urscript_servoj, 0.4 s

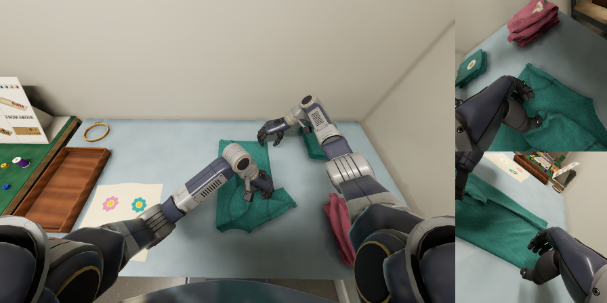R joints 22 60 -45 29 78 -88 -92, 580 -191 62, -10 6 -99, 4 100 6, 41, tips 15 19 124, 21 75 125, 4 74 125, -13 75 122, -28 77 109. L joints -8 27 -43 87 38 -85 -29, 333 -111 58, -11 14 -98, -5 99 15, 41, tips 15 -19 124, 21 -75 125, 4 -75 125, -13 -75 122, -28 -77 109. Torso joints 629. Base. Head 0 55. Camera 106 -1 679, 57 0 -82, 0 -100 0
servoj([0.3899, 1.0447, -0.7827, 0.5137, 1.3676, -1.5400, -1.5980]) # right
rq_move(147) # right
set_thumb([0.015, 0.019, 0.124]) # right
set_index([0.021, 0.075, 0.125]) # right
set_middle([0.004, 0.074, 0.125]) # right
set_ring([-0.013, 0.075, 0.122]) # right
set_little([-0.028, 0.077, 0.109]) # right
servoj([-0.1454, 0.4627, -0.7581, 1.5264, 0.6598, -1.4761, -0.4982]) # left
rq_move(147) # left
set_thumb([0.015, -0.019, 0.124]) # left
set_index([0.021, -0.075, 0.125]) # left
set_middle([0.004, -0.075, 0.125]) # left
set_ring([-0.013, -0.075, 0.122]) # left
set_little([-0.028, -0.077, 0.109]) # left
set_torso([0.629])
set_base([0.000, 0.000, 0.0000])
set_head([0.0007, 0.9603])

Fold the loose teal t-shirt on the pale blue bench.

servoj([0.3846, 1.0455, -0.7815, 0.5057, 1.3676, -1.5360, -1.6022]) # right
servoj([-0.1768, 0.4919, -0.7506, 1.5264, 0.6621, -1.4721, -0.4469]) # left
rq_move(146) # left
set_index([0.021, -0.075, 0.126]) # left
set_base([0.000, 0.000, -0.0001])
